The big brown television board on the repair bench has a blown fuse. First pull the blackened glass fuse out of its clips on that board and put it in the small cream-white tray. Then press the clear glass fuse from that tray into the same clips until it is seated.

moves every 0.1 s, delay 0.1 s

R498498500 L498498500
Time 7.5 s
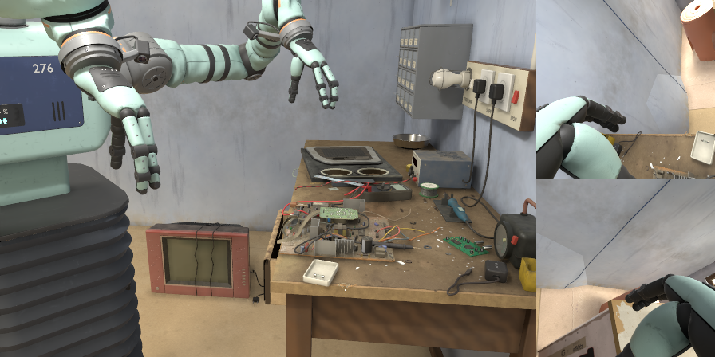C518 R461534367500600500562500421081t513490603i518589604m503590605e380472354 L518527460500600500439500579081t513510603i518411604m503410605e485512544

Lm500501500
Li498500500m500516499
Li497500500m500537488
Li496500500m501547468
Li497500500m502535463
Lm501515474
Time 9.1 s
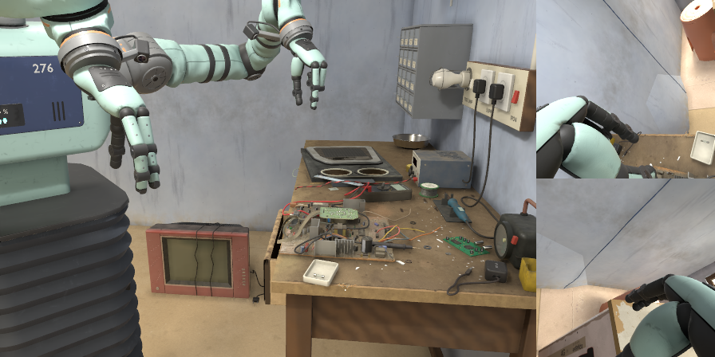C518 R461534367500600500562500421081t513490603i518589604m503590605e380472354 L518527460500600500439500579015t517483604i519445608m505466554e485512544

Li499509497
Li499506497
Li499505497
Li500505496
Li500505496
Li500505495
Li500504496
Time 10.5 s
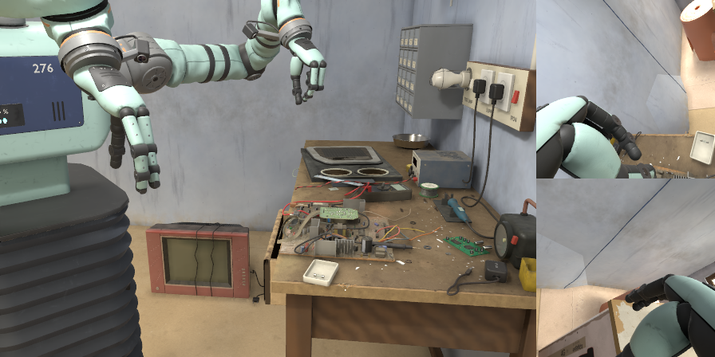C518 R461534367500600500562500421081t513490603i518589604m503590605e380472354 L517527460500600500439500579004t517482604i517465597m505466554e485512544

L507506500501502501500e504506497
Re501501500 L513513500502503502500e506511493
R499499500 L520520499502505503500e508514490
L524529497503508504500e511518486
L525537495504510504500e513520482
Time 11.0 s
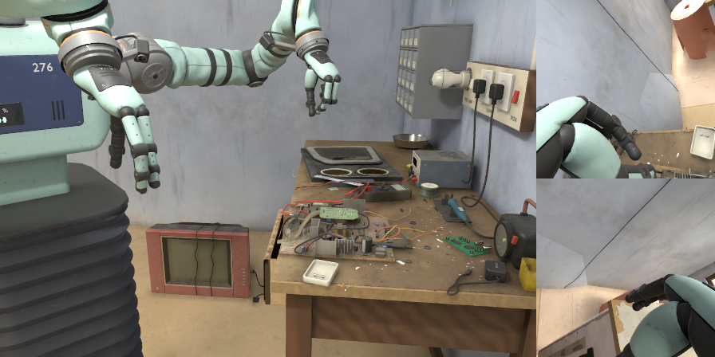C518 R461534367500600500562500421081t513490603i518589604m503590605e380472354 L525535459496600503444495583004t517482604i517465597m505466554e487516541

L526544492506512504500e514523479
L524550489507514504500e516521474
L521554487508517503500e517520470
L517555485509519502500e517518467
L514553485510519501500e516514466
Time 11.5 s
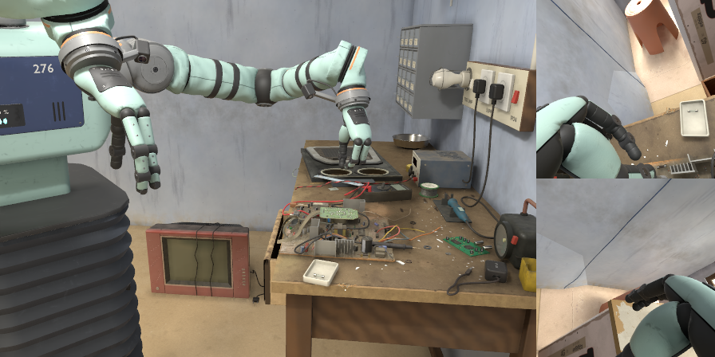C518 R461534367500600500562500421081t513490603i518589604m503590605e380473354 L538562454490598518470479593004t517482604i517465597m505466554e495527529

L511548486511520500500e515511465
L509541488510519499500e514507466
L507533490509517498500e511504471
L506524493508515498500e509502474
L505516496507512498500e507501479
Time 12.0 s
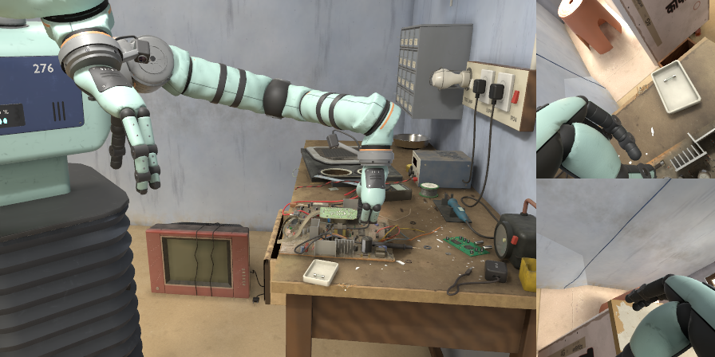C518 R461534367500600500562500421081t513490603i518589604m503590605e380472354 L545586448499592539502461592004t517482604i517465597m505466554e503532511

L504509498505508498500e505500485
L501504499502504499500e502501491
hold
hold
hold
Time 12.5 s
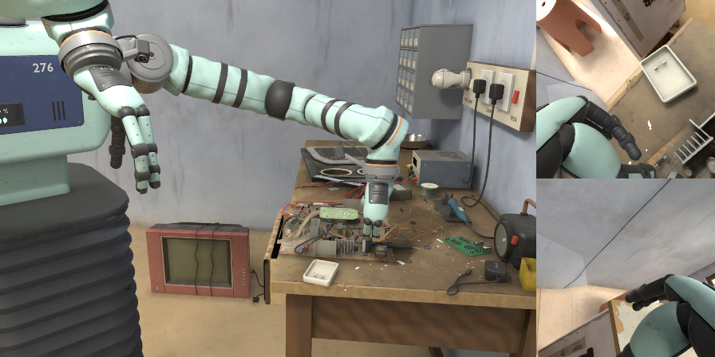C518 R461534367500600500562500421081t513490603i518589604m503590605e380472354 L547590447505590544511456589004t517482604i517465597m505466554e505532505

hold
L500512501
L500525502500501499500
L500527503
L500523503
L499515504
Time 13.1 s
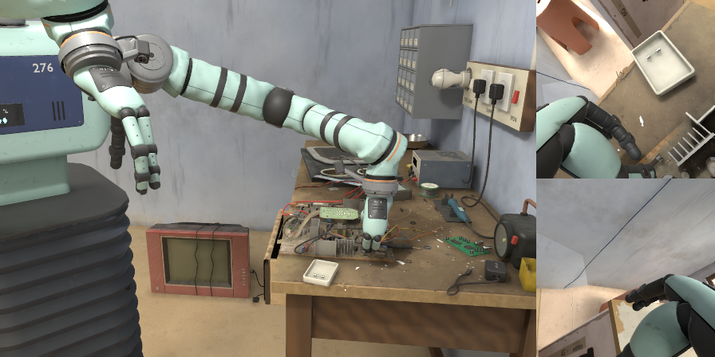C518 R461534367500600500562500421081t513490603i518589604m503590605e380472354 L547599448506590544512456589004t517482604i517465597m505466554e503536504

L498508504
hold
L499499501
Lt501501501
Lt501502501
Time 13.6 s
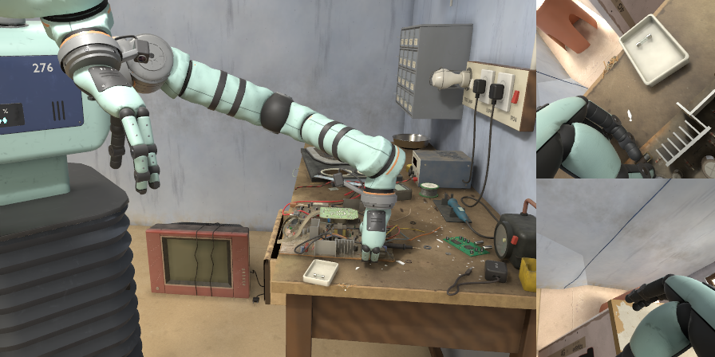C518 R461534367500600500562500421081t513490603i518589604m503590605e380472354 L547604449506590544512455589003t517481605i517465597m505466554e503539504

Lt502496501
Lt502488500
Lt501482498
Lt499479496
Lt498479494i500501500
Lt497482494i500503499
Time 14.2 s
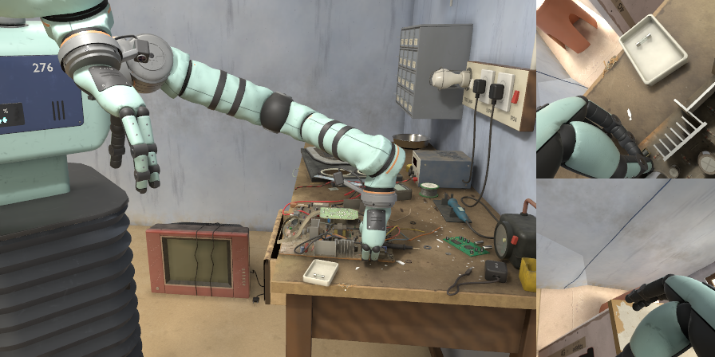C518 R461534368500600500562500421081t513490603i518589604m503590605e380472354 L548604450506589544511455589000t518474606i517463598m505466554e503539504

Lt496485494i499506497
Lt497488494i499508495
Lt497490494i498510494
Lt498491495i499511493
hold
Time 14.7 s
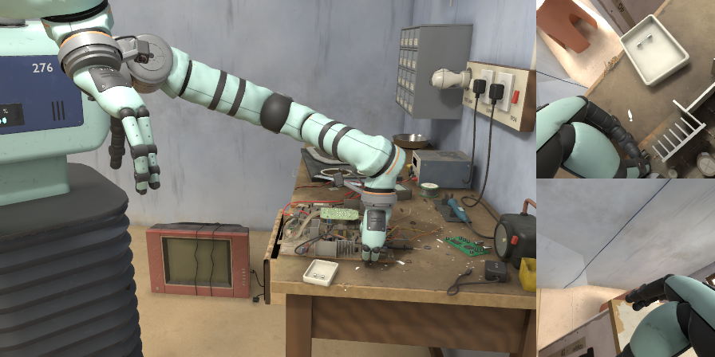C518 R461534367500600500562500421081t513490603i518589604m503590605e380472354 L547604449506590544511455589000t515476604i517465598m505466554e503539504

hold
hold
hold
hold
L499498500502500500500
L499498500504500499500
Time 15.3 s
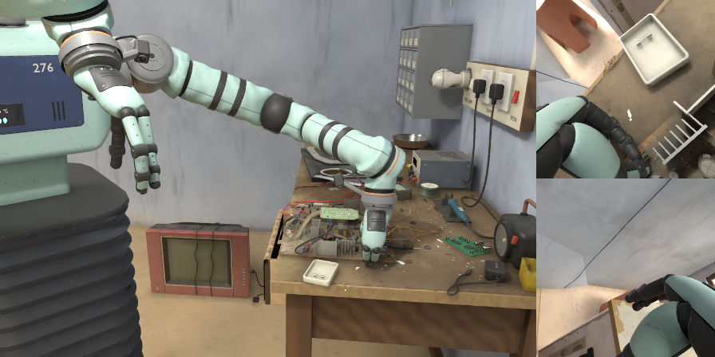C518 R461534367500600500562500421081t513490603i518589604m503590605e380472354 L548604449506589544511455589000t515477604i517466597m505466554e503539504

L498498499505500499500
L498498499505500499500
L499498500504500499500
L499498500504500499500
L498498500505500500500
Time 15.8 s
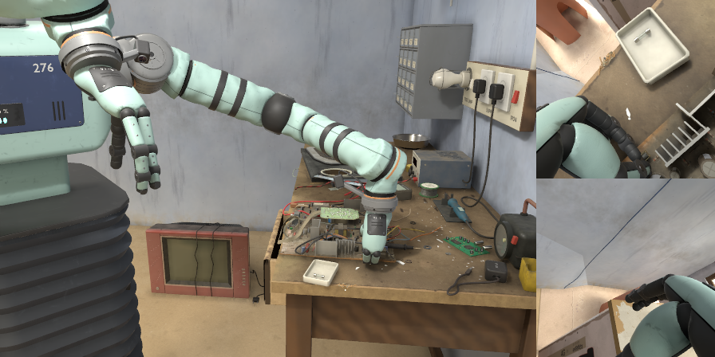C518 R461534367500600500562500421081t513490603i518589604m503590605e380472354 L548605450507585552511448585000t515477604i517466597m505466554e503539501

L498498500505500500500
L498498500504500499500
L498498500504500499500
L499498500504500499500
L499497499503500499500
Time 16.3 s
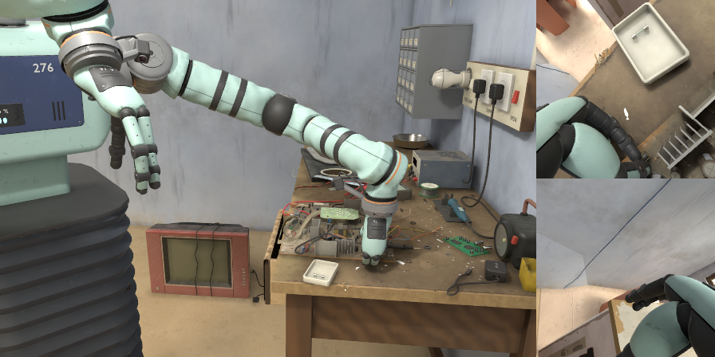C518 R461534367500600500562500421081t513490603i518589604m503590605e380472354 L548605450508580559510440579000t515477604i517467597m505466554e504539497

L498497500503500500500
L498497500
L499497500501500500500
hold
L498496500
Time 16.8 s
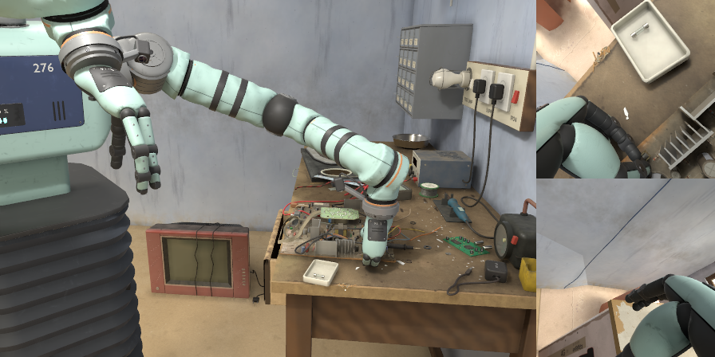C518 R462534367500600500562500421081t513490603i518589604m503590605e380472354 L548605450508578562510438578000t515477604i517466597m505466554e504539496

hold
L499496500500500501500
L499496500501500503500
L499496500501500505500
L499496500501500506500
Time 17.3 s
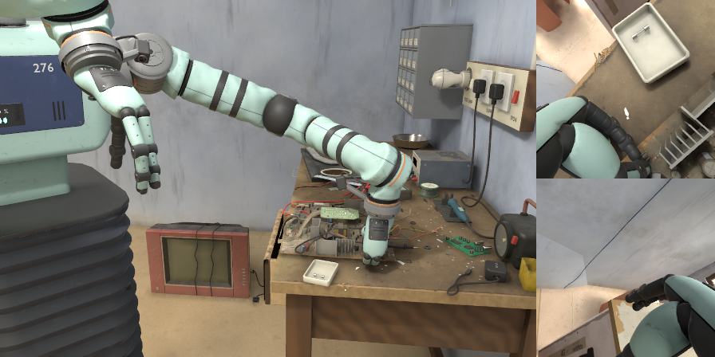C518 R462534367500600500562500421081t513490603i518589604m503590605e380472354 L548604450505578562512438577000t515477604i517466597m505466554e504539495

L499496500501500507500
L499497500501500507500
L499497499501500507500
L499496499501500507500
L499496500501500507500
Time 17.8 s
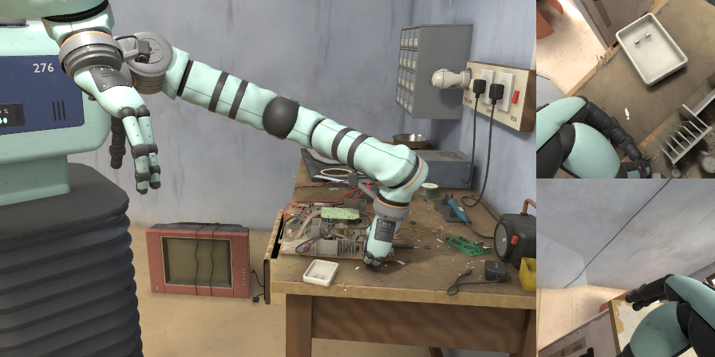C518 R462534367500600500562500421081t513490603i518589604m503590605e380472354 L548604450495577563520439576000t515477604i517466597m505466554e505539488

L499496500501501506500
L498496500501501505500
L498496500501500504500
L498496500
hold
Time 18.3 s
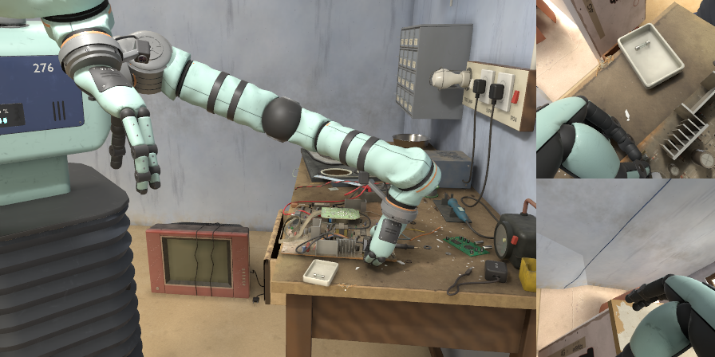C518 R462534367500600500562500421081t513490603i518589604m503590605e380472354 L548604449487575564527440575000t515477604i517466597m505466554e505539480

L498496501500500500500
hold
hold
L498498500502500499500
L498498500504500499500
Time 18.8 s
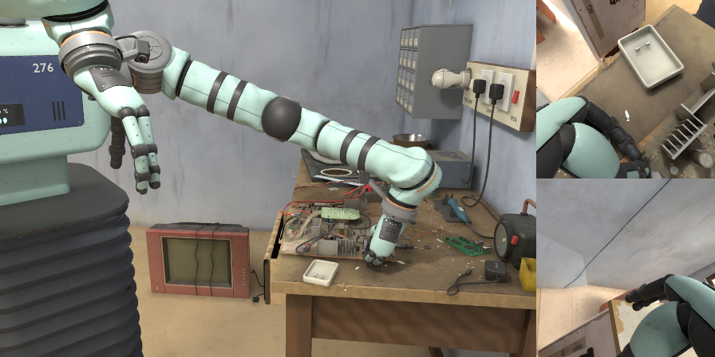C518 R461534367500600500562500421081t513490603i518589604m503590605e380472354 L548603450487575565527440575000t514477604i517466597m505466554e505538480

L497497500505500499500
L497496500504500499500
L497497500503500500500
L497497500503500500500
hold
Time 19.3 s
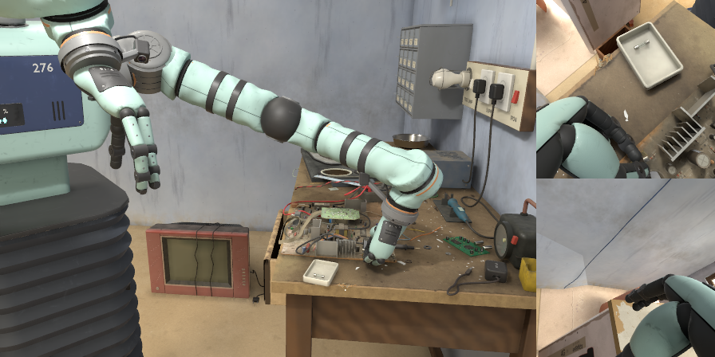C518 R461534367500600500562500421081t513490603i518589604m503590605e380472354 L547603450487570570526434571000t513477604i517467597m505466554e505538477

hold
hold
L498495501
L498492500498499499500
L497485493491494498500
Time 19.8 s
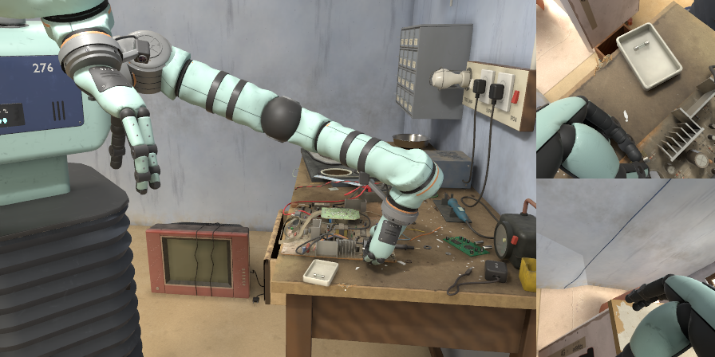C518 R461534367500600500562500421081t513490603i518589604m503590605e380472354 L547602449487570571526434570000t513477604i517467597m505466554e505538476

L495479488485488497500
L491481489486481495500
L489487491491474494500
L488492493494470493500
L487494495495470492500
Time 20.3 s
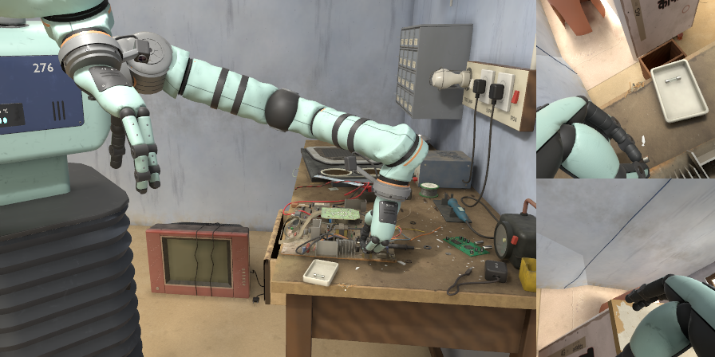C518 R461534368500600500562500421081t513490603i518589604m503590605e380472354 L544595443475583549494448585000t513477604i517467597m505466554e506536493

L486495496496470492500
L486495497496470492500
L486495497496470491500
L486496497497470490500
L485497498497470489500
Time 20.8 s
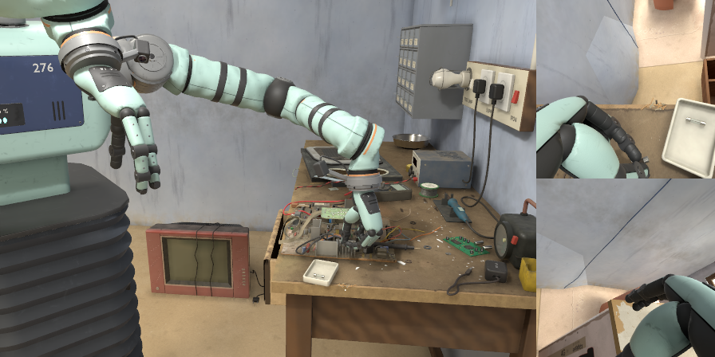C518 R461534367500600500562500421081t513490603i518589604m503590605e380472354 L536594441468591527440459569000t513477604i517467597m505466554e504531509

L485498498496471489500
L487504498496476489500
L489509498497482489500
L493507499498490493500
hold
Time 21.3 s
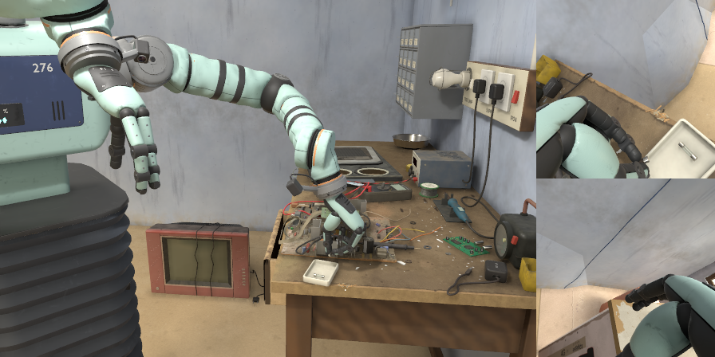C518 R461534367500600500562500421081t513490603i518589604m503590605e380472354 L530597439480598509410478538000t512477604i517467597m505466554e502530515

L499499501500499499500
hold
hold
L499505502
L499513504499500499500
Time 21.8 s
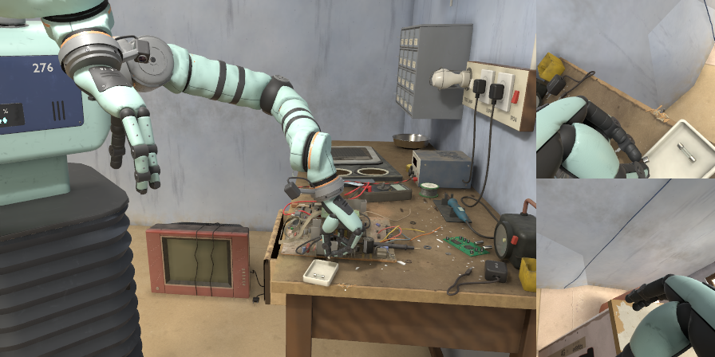C518 R461534367500600500562500421081t513490603i518589604m503590605e380472354 L531597439481598508409480537000t512477604i517467597m505466554e501530515

L499512504
L499507502
L499503501
hold
hold
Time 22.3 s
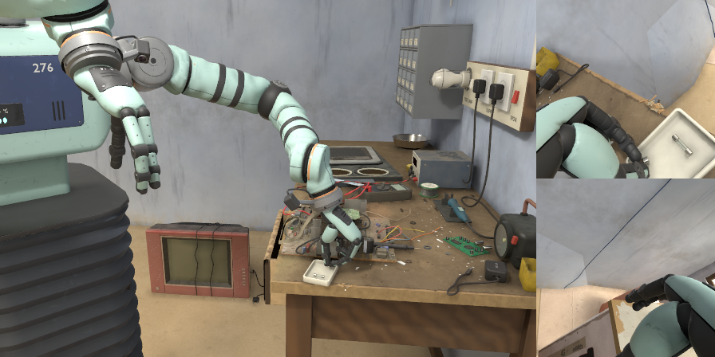C518 R461534367500600500562500421081t513490603i518589604m503590605e380472354 L531603440482598507409481537000t512477604i517467597m505466554e500533516

hold
Lt508510500i501497501
Lt512513499i501496501
Lt515512499i502494502
Lt504507500i501496502
Lt495498501i500497502
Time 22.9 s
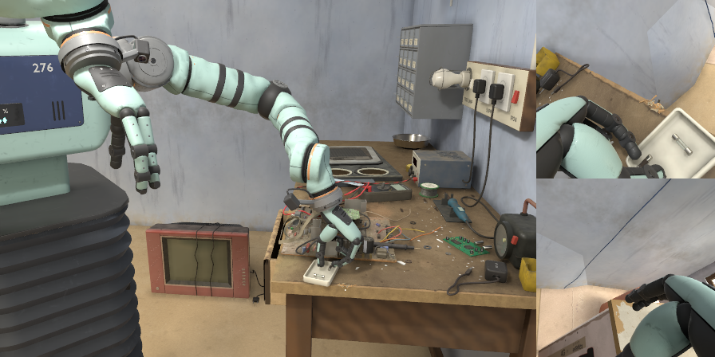C518 R461534367500600500562500421081t513490603i518589604m503590605e380472354 L531603440482598507409481537012t525489603i518464597m505466554e500533516

Lt492494501i499499502
Lt494494500i499501502
L499499500i499502501
Li499502500
Li500502499
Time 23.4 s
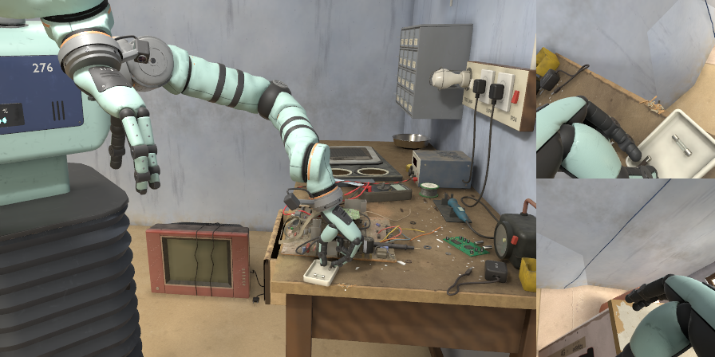C518 R461534367500600500562500421081t513490603i518589604m503590605e380472354 L531603440482598507409481537006t518484604i516466599m505466554e500533516

Li500501498
Li501499499
L498496500t500500501
L498490500500502499500
L497484499500505499500
L496485496501516502500
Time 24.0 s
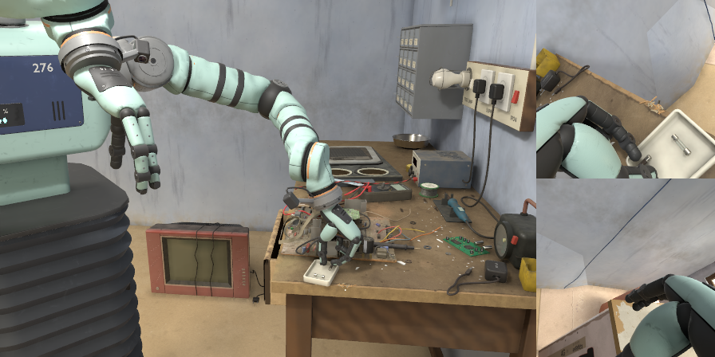C518 R461534367500600500562500421081t513490603i518589604m503590605e380472354 L530601440483598507409481538006t517484604i517466597m505466554e500533516

L493491493502528504500
L493495492503533505500
L493498491504534505500
L492499490505534504500
L491499491505534503500
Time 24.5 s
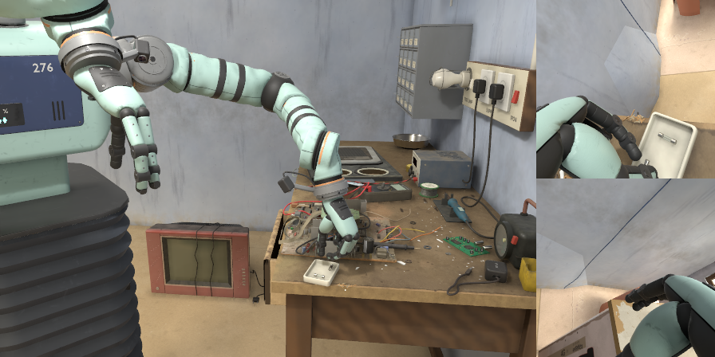C518 R461534367500600500562500421081t513490603i518589604m503590605e380472354 L528597437483596521439473574006t517484605i517466597m505466554e502529514

L491498492505534502500
L491499492506533502500
L491499492507533501500
L490499492507534500500
L490499492506534499500
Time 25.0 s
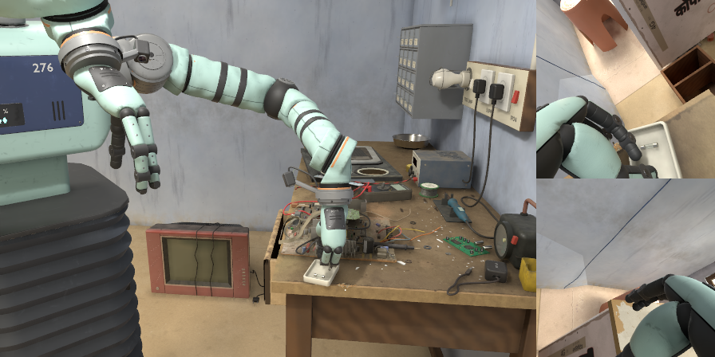C518 R461534367500600500562500421081t513490603i518589604m503590605e380472354 L524598433498592538496462592006t517484605i517466597m505466554e505532506

L490499493505531499500
L493498496503519499500
L497498499502507499500
hold
hold
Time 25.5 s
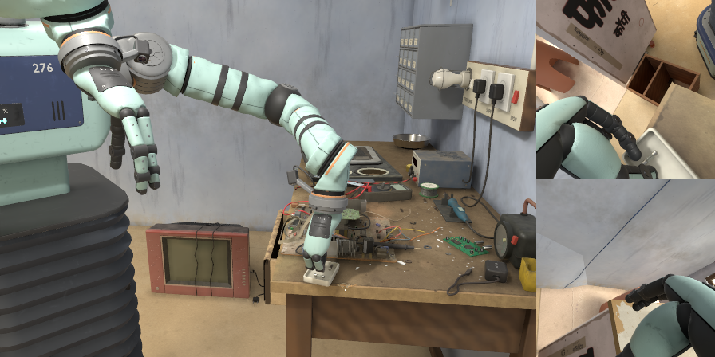C518 R461534367500600500562500421081t513490603i518589604m503590605e380472355 L521598430517589542534455582006t517484605i517466597m505466554e506534499

L500507500499500500500
L500515500499502500500
L499514501
L498509501
L499504502
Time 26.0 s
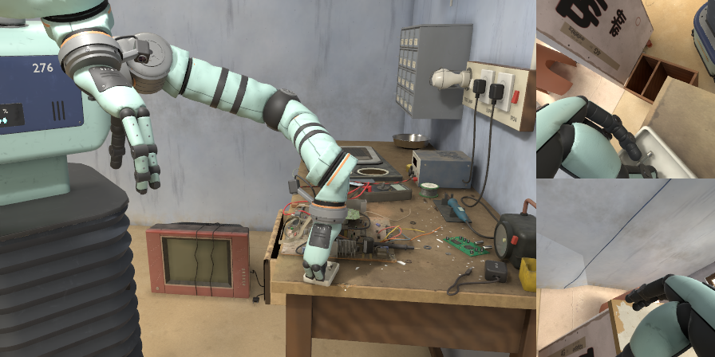C518 R461534367500600500562500421081t513490603i518589604m503590605e380472354 L521603430518589541536455582005t517484605i517467596m505466554e505537498

L501503504i500494504
L502502506i500490506
L503502506i499485508
L502502506i498482509
L502503506i499481508
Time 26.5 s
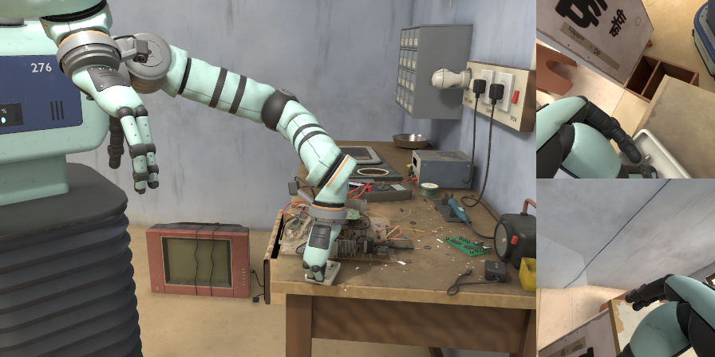C518 R461534367500600500562500421081t513490603i518589604m503590605e381472355 L522603430518590541535456582005t517484605i517468596m505466554e504537499

L502504506i502482507
L503505507i504485505
L503507507i504489503
L501507508i504495502
L500506507i502498501
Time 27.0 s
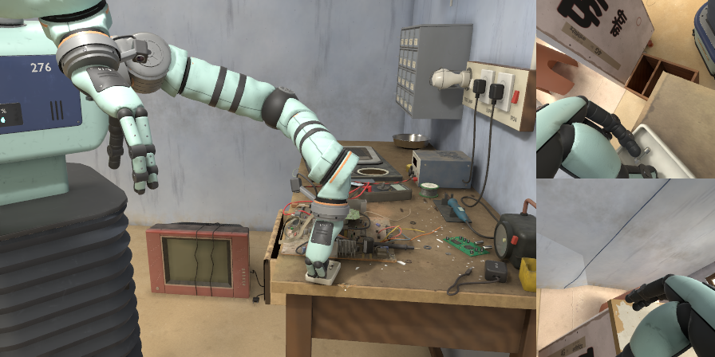C518 R461534367500600500562500421081t513490603i518589604m503590605e381473355 L523602432518590540535456583008t517484605i518462599m505466554e505536500

L500504505i500500501
L500500504i499500502
L500497503i499500502
L500493502i499500502
L499490501i499500500
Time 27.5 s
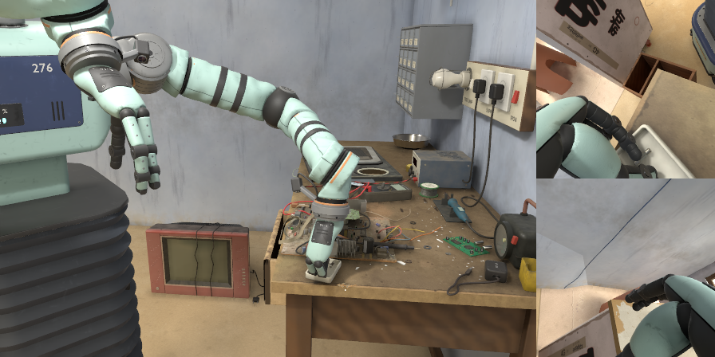C518 R462534367500600500562500421081t513490603i518589604m503590605e381472355 L523603433517590541536455582006t517484605i517465598m505466554e505536501

L498492500i500500499
Li501500498
hold
hold
hold
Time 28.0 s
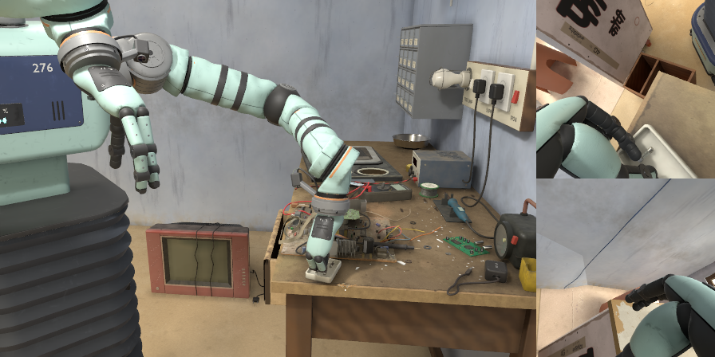C518 R461534367500600500562500421081t513490603i518589604m503590605e380472354 L523600433518589541535455582006t517484605i517465597m505466554e505534501

hold
L499498502495500502500t496513497i498485495m500497509e497505506
L500497503490500504500t496510492i498484494
L500497504489500505500t496504486
L500497504489500504500t498497489
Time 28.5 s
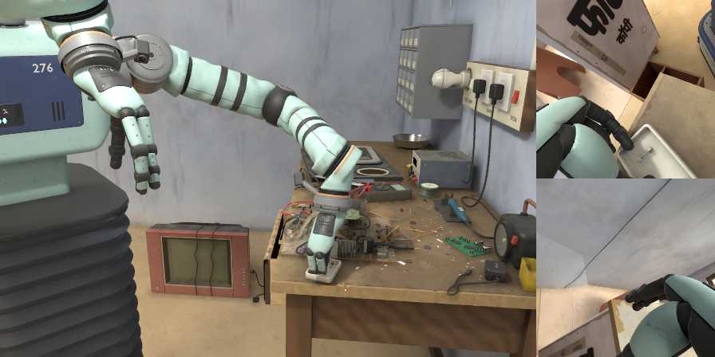C518 R461534367500600500562500421081t513490603i518589604m503590605e380472354 L523600434514593533537464586021t514492600i516453592m505464561e504535505

L500498504488500504500t500493493i499498500
L500498504488500505500t501492497
L500497504489500505500t502488499
L500497504489500505500t501488499
L500498504489500505500t500498499i501503499
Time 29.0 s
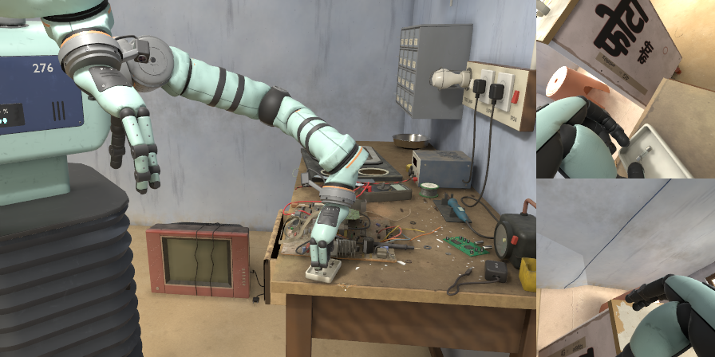C518 R461534367500600500562500421081t513490603i518589604m503590605e380472354 L524600435505599512539487591011t514480591i515449591m505463563e501537513

L500498504489500504500t500493497i502510495m500500498
L499498502493500502500t500499500i500499500m500501500
Lt500498501
Lt500499501i499495502m500500501
Lt501494497i501506497m500500499
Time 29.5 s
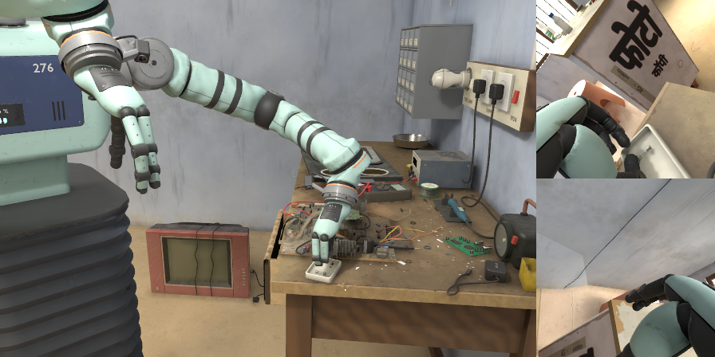C518 R461534367500600500562500421081t513490603i518589604m503590605e380472354 L524600436500600499540501592005t514474590i516450591m505464562e498539517

L498498500t500499500i499499501m500499500
L496498495502500500500t500500501
L494498489505500499500i499496502m500500501
L493497487506501498500
L493497486505501498500
